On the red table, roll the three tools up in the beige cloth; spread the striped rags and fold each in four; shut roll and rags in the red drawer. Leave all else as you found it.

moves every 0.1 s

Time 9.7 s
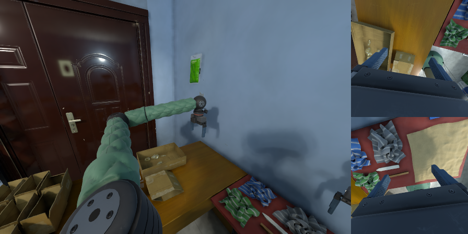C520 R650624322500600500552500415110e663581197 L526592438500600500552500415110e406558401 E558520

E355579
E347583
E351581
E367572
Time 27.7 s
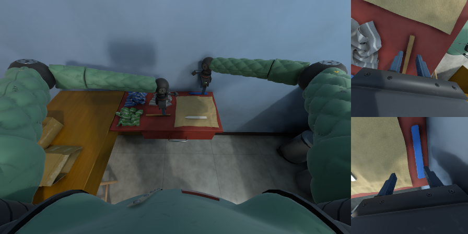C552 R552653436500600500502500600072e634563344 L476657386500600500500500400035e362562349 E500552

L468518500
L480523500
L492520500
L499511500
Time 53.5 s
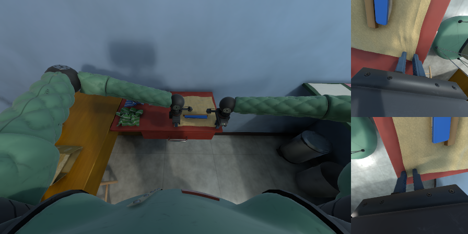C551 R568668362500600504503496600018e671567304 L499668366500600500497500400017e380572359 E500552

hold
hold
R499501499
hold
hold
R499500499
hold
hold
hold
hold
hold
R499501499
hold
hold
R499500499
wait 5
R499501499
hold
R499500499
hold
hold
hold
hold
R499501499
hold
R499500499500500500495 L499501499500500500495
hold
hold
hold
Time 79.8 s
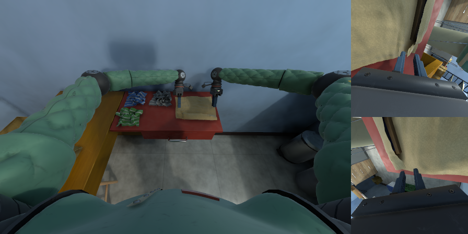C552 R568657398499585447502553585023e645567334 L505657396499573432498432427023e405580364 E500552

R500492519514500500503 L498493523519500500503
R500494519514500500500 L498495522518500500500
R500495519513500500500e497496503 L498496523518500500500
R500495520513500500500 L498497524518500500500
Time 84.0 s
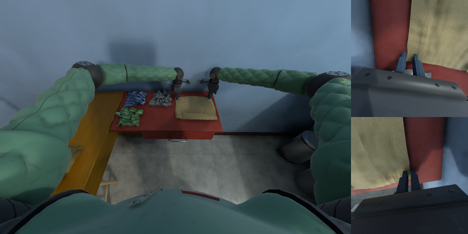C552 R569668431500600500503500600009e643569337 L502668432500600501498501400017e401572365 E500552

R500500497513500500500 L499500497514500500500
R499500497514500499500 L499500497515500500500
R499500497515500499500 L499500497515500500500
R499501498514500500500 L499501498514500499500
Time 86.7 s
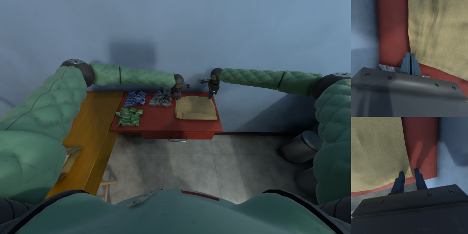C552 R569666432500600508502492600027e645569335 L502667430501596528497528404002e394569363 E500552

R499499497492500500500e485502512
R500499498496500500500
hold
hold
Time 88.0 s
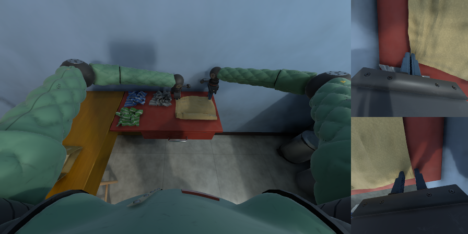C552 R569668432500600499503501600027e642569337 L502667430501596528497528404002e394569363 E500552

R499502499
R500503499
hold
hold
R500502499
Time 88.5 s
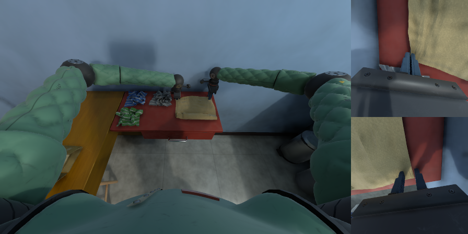C551 R569668432500600498503502600027e642569338 L502667430501596528497528404002e394569364 E500552

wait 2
R500499499
R500496498501499499514
R500496495
R499496493500500500500
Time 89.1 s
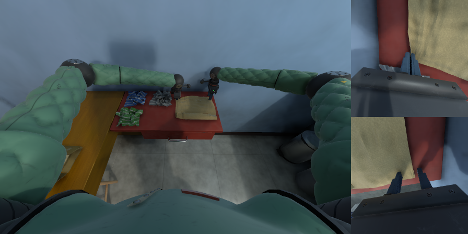C552 R569667431501600499502501600041e642569337 L502667430501596528497528404002e394569363 E500552

R499497494
R499498497
R499500499
R499502499
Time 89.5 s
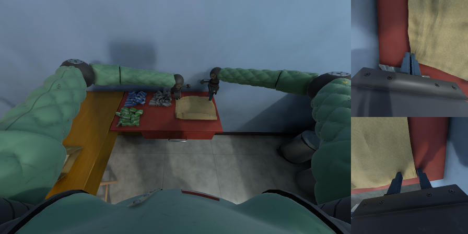C552 R569667430500600498502502600041e643569336 L502667430501596528497528404002e394569363 E500552

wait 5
R499500499
R499501499
hold
R500501499500500500493
R500501497
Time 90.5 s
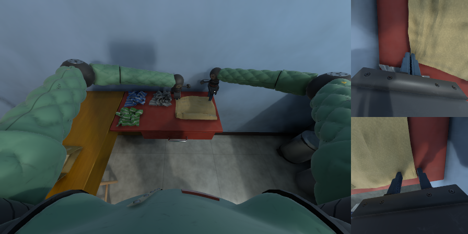C551 R569668430500600498502502600041e643570337 L502667430501596528497528404002e394569364 E500552

R499501496501500500487
R499501495
R500501495502500500494
R500501495504500500500
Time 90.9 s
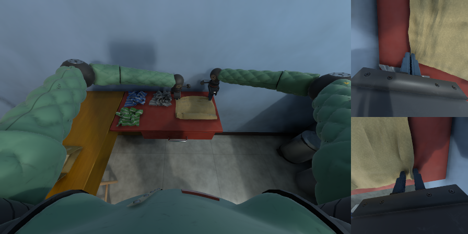C551 R569668429500600500502500600022e644569336 L502667430501596528497528404002e394569364 E500552

R499501495506500500493
R499501494507500499500
R500501495509500499497
R500501496510500500500
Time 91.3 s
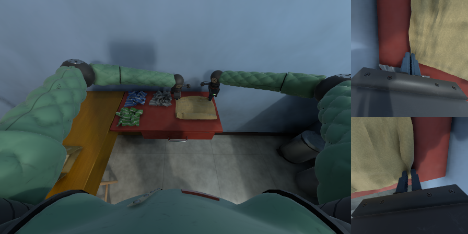C551 R569667427501599511502489599011e648569333 L502667430501596528497528404002e394569364 E500552

R499501497510500500500
R499502497
hold
hold
R499502495500500500495
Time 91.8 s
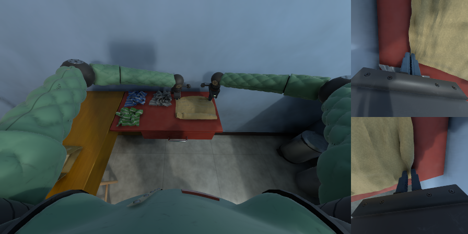C551 R569667427501598518502482598011e650569330 L502667430501596528497528404002e394569364 E500552

R499501493500500501495
R500501494500500501495
R500500497
hold
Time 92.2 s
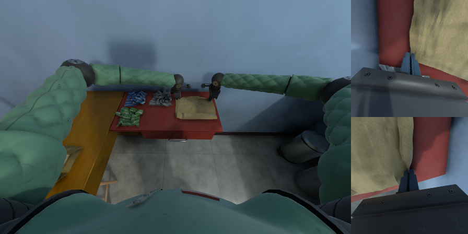C551 R569667425500598518503482598003e651569329 L502667430501596528497528404002e394569364 E500552

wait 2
R499496498501500500500 L499498498
R499492498502500500500 L499494497501500500500
R500486497504500500500 L499488496502500500500
R500481496505500500500 L499483495502500500500
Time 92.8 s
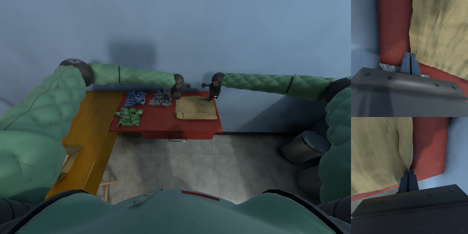C552 R569665424500598520502480598003e653568327 L502665429501596529497529404002e393568363 E500552

R499480495505500499500 L499481494502500500500e501493501
R498480495505500499500 L499481494502500500500e501493501
R499482494505500500500 L499481494502500500500e501494501
R500483494505500500500 L500483494502500500500e501495501
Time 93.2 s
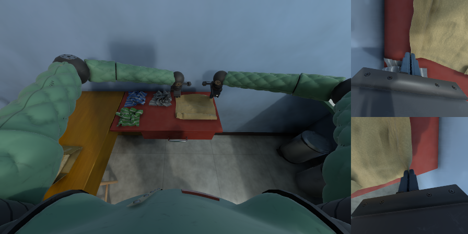C552 R569658423501596527502473596003e656566325 L502658427501595532497532405002e391564363 E500552

R499482493504500500500 L500482494
R499482494504500500500 L500483493501500500500
R498485494504500500500 L499484494501500500500
R498489495e500496501 L499489495501500500500
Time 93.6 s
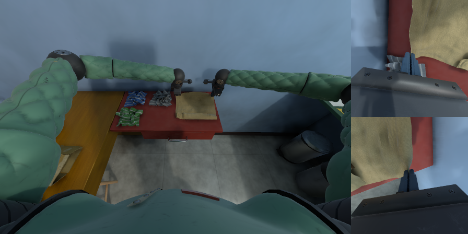C552 R568651421501594533502467594003e659563321 L502651425501594534497534406002e389560363 E500552

R499494497501500500500 L499494498
hold
R499498499
hold
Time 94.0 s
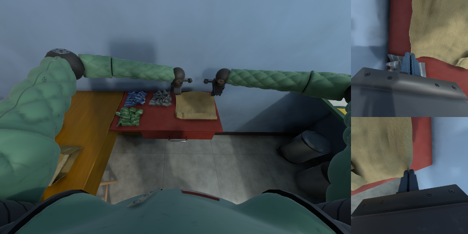C552 R568649420500594534502466594003e660562321 L502650425501594534497534406002e389559363 E500552

hold
hold
hold
R499494497501500500500 L499494496501500500500
R499489494502500500500 L499488492502500500500
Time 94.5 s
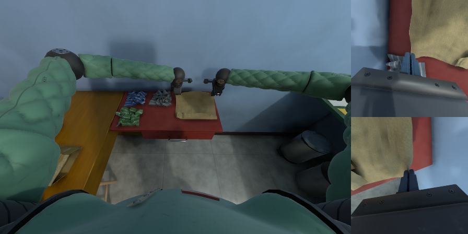C552 R568649420500594534503466594003e660561321 L502649424501594534497534406002e389559362 E500552

R499482490504500500500 L499482488503500500500
R499478487504500499500 L499478485504500500500
R499477485504500499500 L499477482505500500500e497491499
R499478484505500500500 L499478480505500499500e497489499
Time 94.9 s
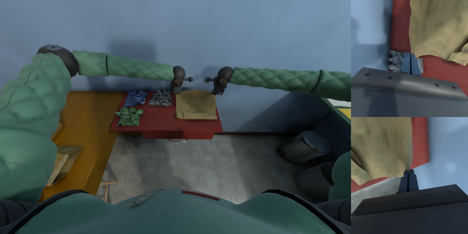C552 R568641415501592539502461592003e663559317 L502642419501592540497540408002e385555362 E500552

R499480482505500500500 L499479480505500499500e495492498
R499483481505500500500 L499482479505500500500e495497498
R499482481505500500500 L499484478505500500500e498496499
R498486478506499500500 L499487475505500500500
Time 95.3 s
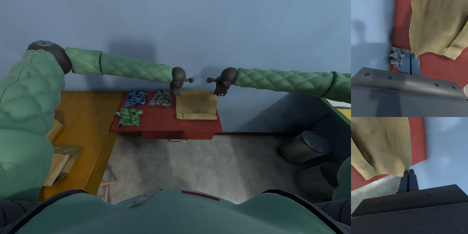C551 R568635408501589546502454589003e668558311 L502635410501589546498546411002e382551360 E500552

R499488476506500500500 L499488474506500500500
R499489475506500500500 L499488474506500500500
R499490474506500500500 L498490474506500500500
R498491473506500499500 L499491474506500500500
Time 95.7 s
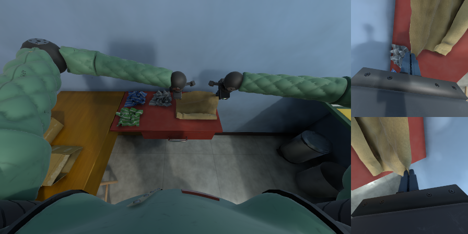C551 R568630398501584554502446584003e672558304 L501630400502584554498554416002e379550360 E500552

R499492473506500499500 L499493474506500500500e502499501
R499494473506500500500 L499494474506500500500
R499496473506500500500 L499496473506500500500
R499497473506500500500 L499499472505500500500
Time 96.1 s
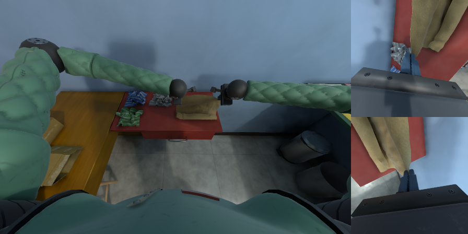C551 R568628388501579561502439579003e676560297 L501628390502579561498561421002e379550360 E500552

R498500473505500500500e506504489 L499501472505500500500
R499503473505500500500e504504490 L499503474505500500500
R498505474505500500500 L499505474506500500500
R499507474505500500500 L499507475506500500500e508509504
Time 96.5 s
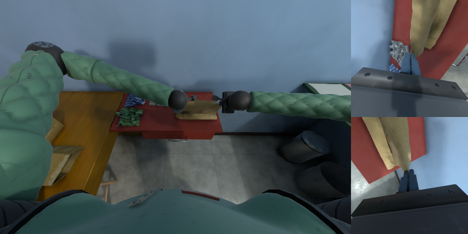C551 R567630377501574567502433574003e679561291 L501629379502574567498567426002e381553361 E500552

R499509475505500500500 L499510474505500500500
R499510475505500500500e503509491 L499510475505500500500
R499511476505500499500e502508493 L499511476504499500500
R499514476504500499500e502508494 L498514477504499500500
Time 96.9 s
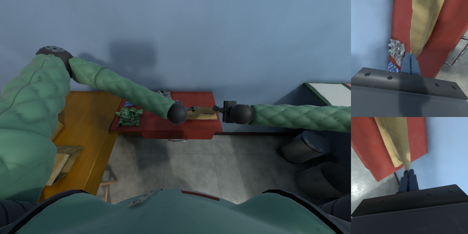C551 R567634367502569572502428569003e681565287 L501634369502569572498572431002e385557362 E500552

R498517478504500500500 L498517478504500500500
R499518481504500500500 L499517480504500500500
R499520482503500500500 L499520482503500500500
R499521483503500500500 L499521484503500500500
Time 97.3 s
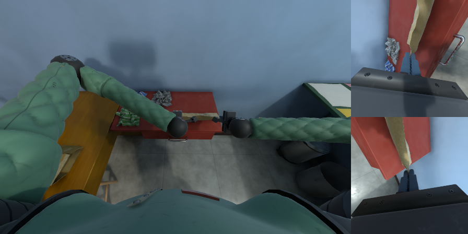C551 R567642359502565576502424565003e681570284 L500642361502565576498576435002e389566363 E500552

R499521485503500500500 L499522485503500500500
R499522487502500500500 L499522487e511519500
R499524489502500500500 L499524488502500500500e508519500
R499525491502500500500 L499525491502500500500e509519499
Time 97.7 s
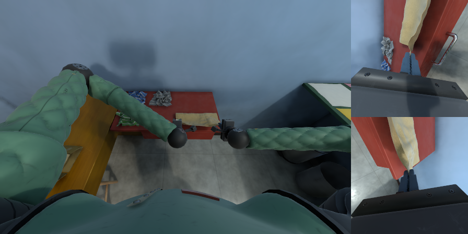C551 R567652354502563578502422563003e680576283 L500652356502563578498578437002e393574363 E500552

R499525494 L499526494502500500500e506518499
R499525497501500499500 L500525498e505517498
R499521499 L499521499e503513498
R499514500 L499514500e501508499
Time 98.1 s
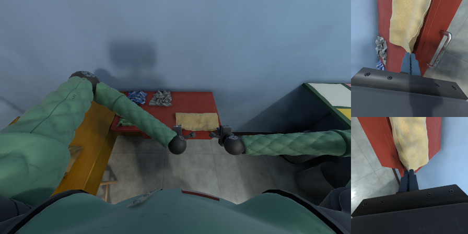C551 R566662353502561579501421561003e678581285 L500662355502561579498579439002e395581363 E500552

R499506500 L499507499e500503500
R500501499 L499502499
R500499499
hold
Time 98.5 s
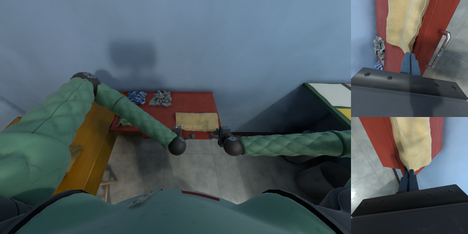C551 R567664353502561579501421561003e678582285 L500664355502561579498579439002e396582363 E500552

hold
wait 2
R499498499500500500514 L499499499500500500514
hold
hold
